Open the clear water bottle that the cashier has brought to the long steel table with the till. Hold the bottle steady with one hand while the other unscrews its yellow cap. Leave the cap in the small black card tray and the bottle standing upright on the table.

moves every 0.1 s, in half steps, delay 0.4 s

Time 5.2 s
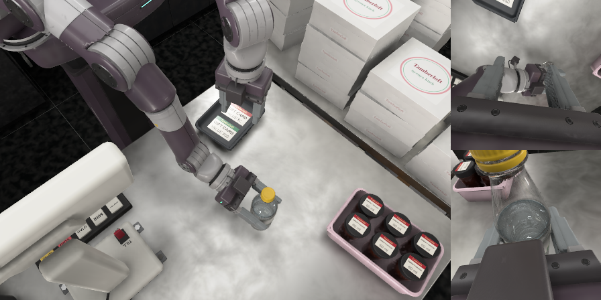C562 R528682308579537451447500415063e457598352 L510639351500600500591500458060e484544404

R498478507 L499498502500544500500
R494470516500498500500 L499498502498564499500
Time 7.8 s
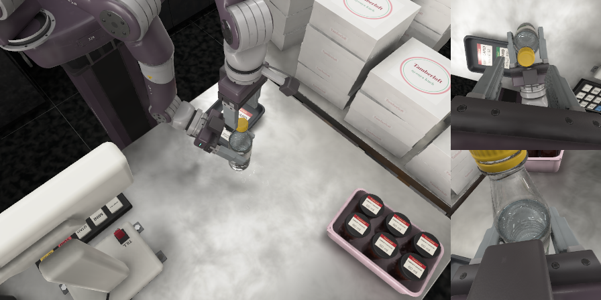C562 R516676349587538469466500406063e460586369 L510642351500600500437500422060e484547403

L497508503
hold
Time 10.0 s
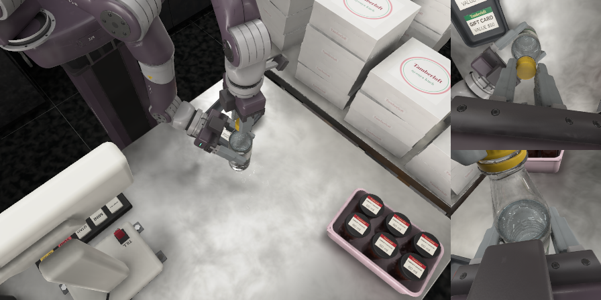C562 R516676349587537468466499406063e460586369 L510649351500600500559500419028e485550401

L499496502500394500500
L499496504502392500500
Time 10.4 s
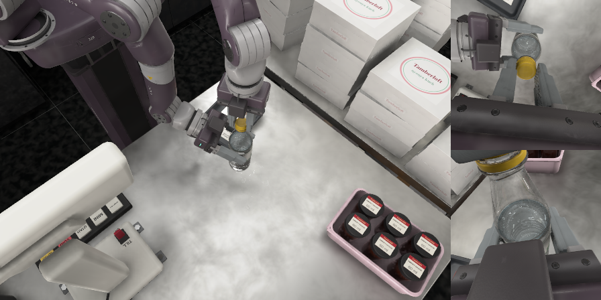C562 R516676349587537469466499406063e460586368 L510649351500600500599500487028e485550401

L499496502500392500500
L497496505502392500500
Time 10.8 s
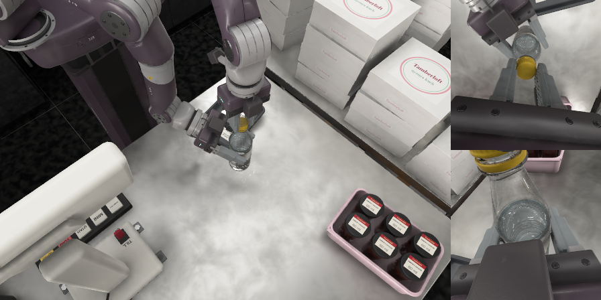C562 R516676349587537469466500406063e460586368 L510649351500600500577500564028e485550401

L499496502500394500500
L499498502502394500500
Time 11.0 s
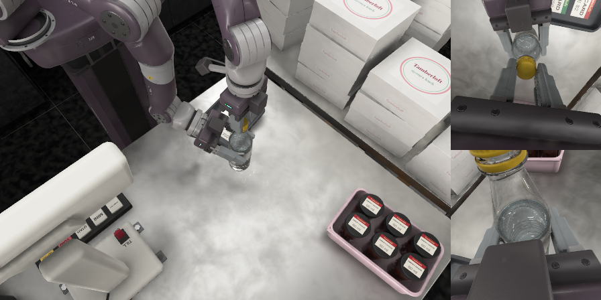C562 R516676349587537469466500406063e460586368 L510649351500600500545500589028e485550401

L499498502500394502500
L497496503500394500500
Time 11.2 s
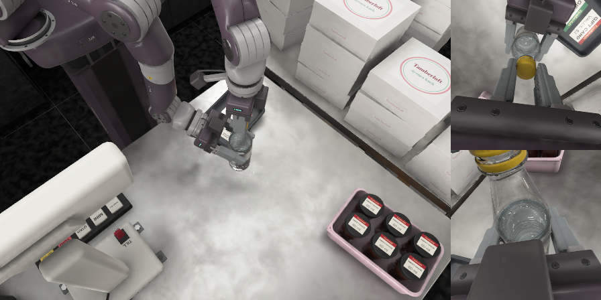C562 R516676349587537469466500406063e460586368 L510649351500600500506500600028e485550401

L497496505500394500500
L497496503500402500500
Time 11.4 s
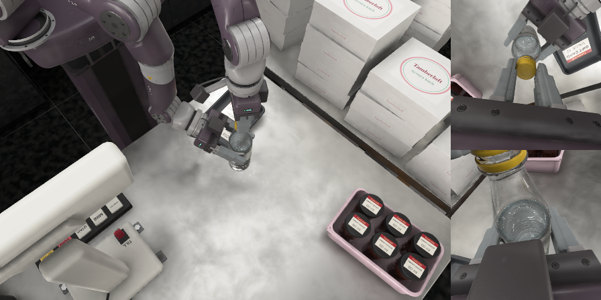C562 R516676349587538469466500406063e460586368 L510649351500600500466500594028e485551401

R499496502 L499498502500410500500
L499498502500434500500
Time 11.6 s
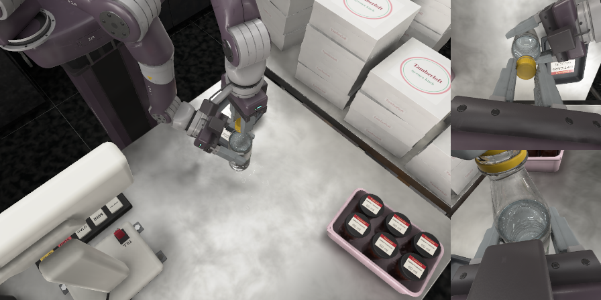C562 R516676349587538469466500406063e460586368 L510649351500600500431500573028e485550401

L499498502500460500500
L499492502500482500500
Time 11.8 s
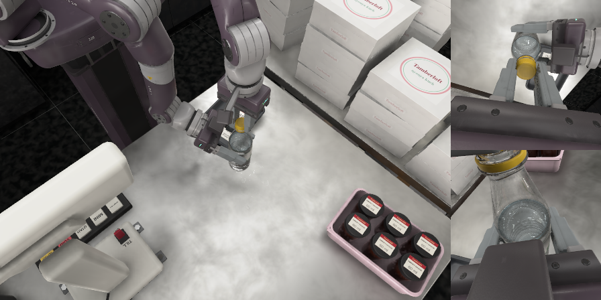C562 R516676349587537469466500406063e460586368 L510649351500600500409500541028e485550401

L499486502
L497476503
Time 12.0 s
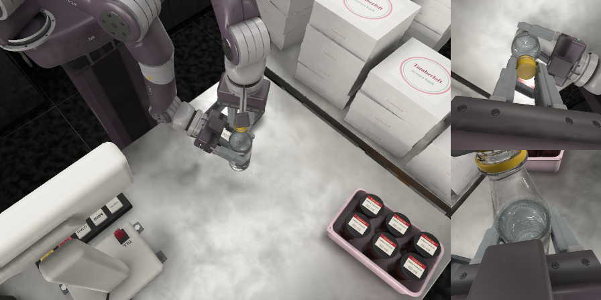C562 R516676349587538469466500406063e460586368 L510649351500600500401500510028e485550401

L497470503
L499474502
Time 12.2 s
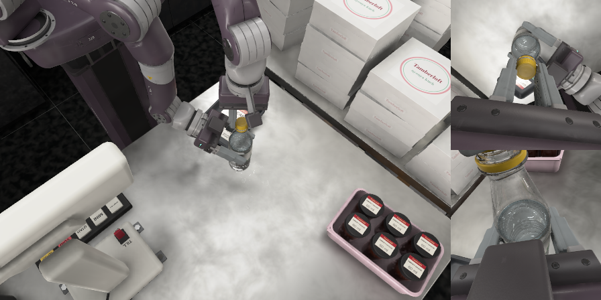C562 R516676349587538469466500406063e460586368 L510649351500600500400500499028e485550402

L499482502
hold
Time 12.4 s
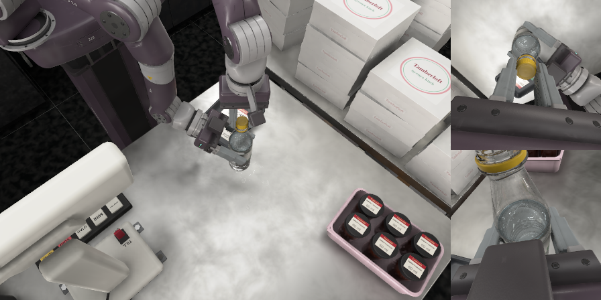C562 R516676349587538469466500406063e460586368 L510647351500600500400500498028e485549402

L498496500
hold
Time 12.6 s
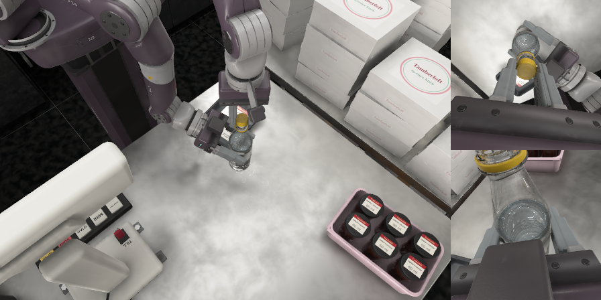C562 R516676349587537469466500406063e460586368 L510644351500600500400500498028e484547403

hold
R501496494500502500500 L497498515500498500500
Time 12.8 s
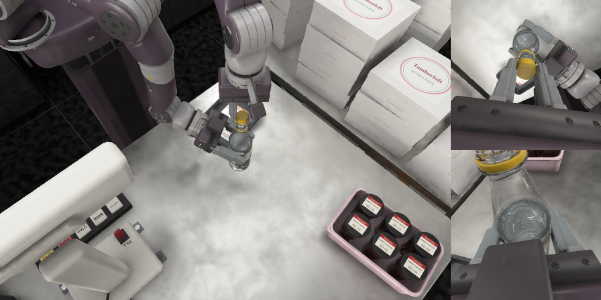C562 R516676349587538469466500406063e460586368 L510642351500600500400500498028e484547403

R504496483500504500500 L497500530
R508496465500506500500 L496512550500496500500
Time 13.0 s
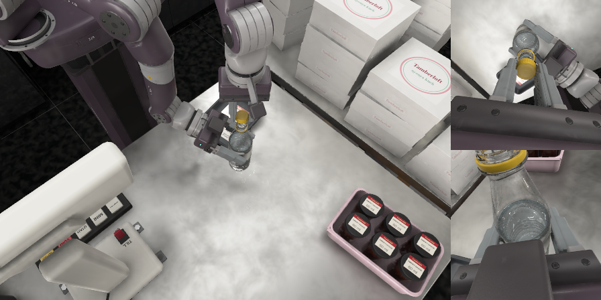C562 R516676349587538469466500406063e460586368 L510642351500600500400500498028e484547403

R514496449500510500500 L496528567500492500500
R520496429498512500500 L495550571500492500500
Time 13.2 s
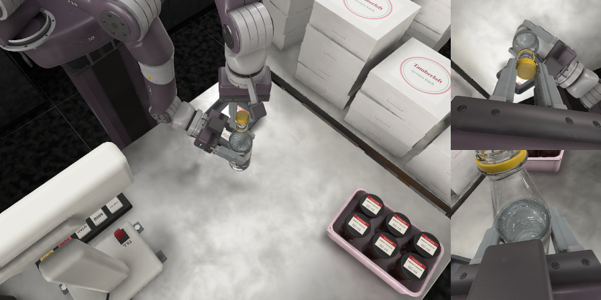C562 R516676349587538469466500406063e460586368 L510642351500600500400500498028e484546404

R523496416498514500500 L496570569500492500500
R525496408500516500500 L496578567502492500500
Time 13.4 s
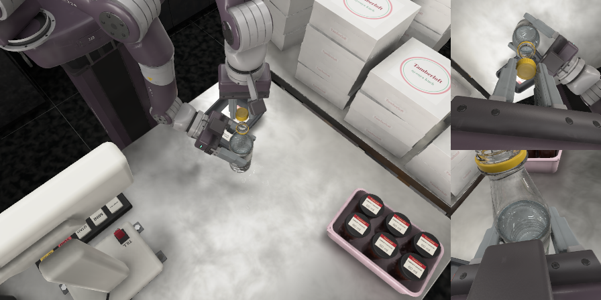C562 R517676346587538467464500407063e460586366 L510643355500600500400500497028e484544406

R526496405500514500500 L495580565502492500500
R522498414500512500500 L495580565500492500500
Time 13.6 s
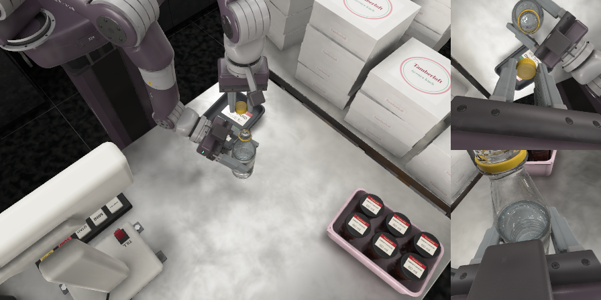C562 R519676339585538464461500408063e459587363 L510647363500600499400500494028e485543408

R517502428500512500500 L495578565500492498500
R512512450 L493578565500490498500
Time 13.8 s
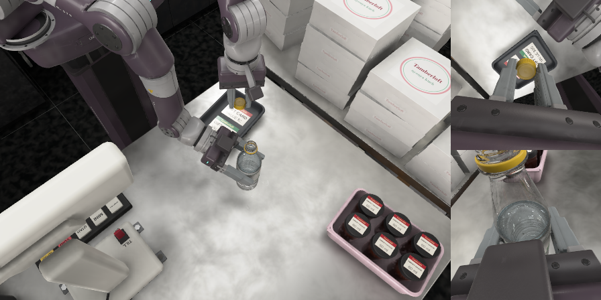C562 R522676329583537459456500410063e458588359 L509656370500600500400500491028e487545409

R507520469500504500500 L495580563500490500500
R503518487 L496584550500492500500
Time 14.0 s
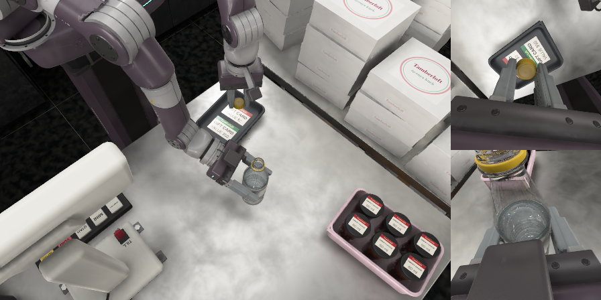C562 R525676318581538455452500413063e457590355 L509665377499600500401499488028e490549408

R500512498 L498584535500494498500
R498506500 L499572521
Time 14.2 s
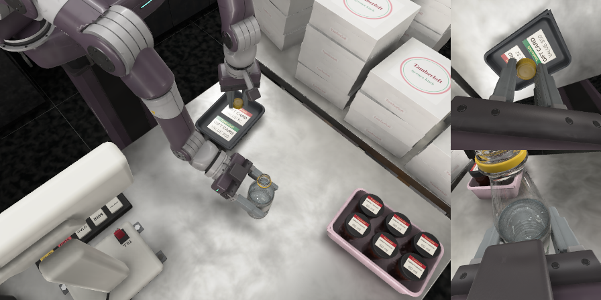C562 R527677311579537452448500414063e457594353 L508674384500600500401500484028e493554408

L498560509
R497498503 L499542502
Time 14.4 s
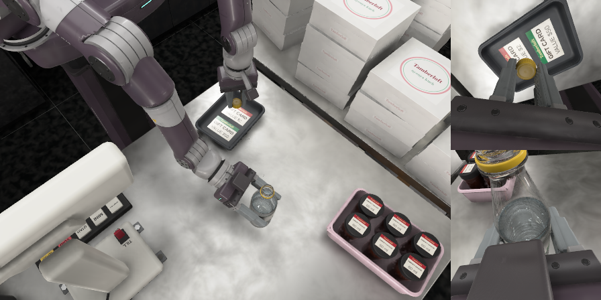C562 R528680308579538451447500415063e456597352 L508683391499600501402499481028e496561408

L498526500
L498514500
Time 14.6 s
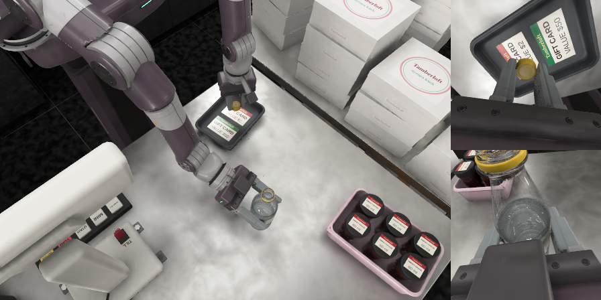C562 R528682308579538451447500415063e456598352 L508693394500600501402500479028e498569406

L498506500
hold
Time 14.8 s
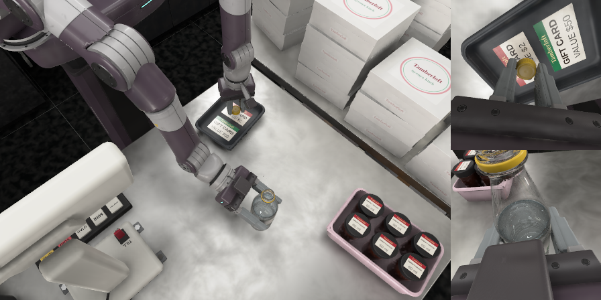C562 R528682308579538451447500415063e456598352 L508699395500600501402500479028e499574405

hold
R500500500500500500531 L499500502500498500518
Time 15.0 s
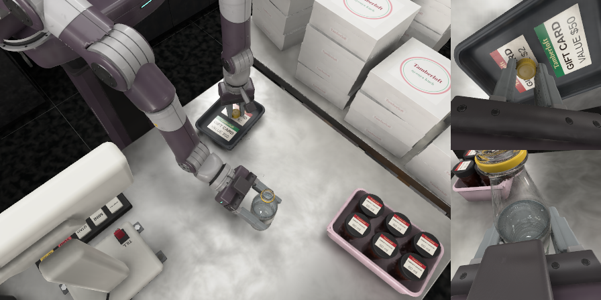C562 R528682308579537451447500415063e456598352 L508702394500600501402500479028e499576405

hold
R499498502
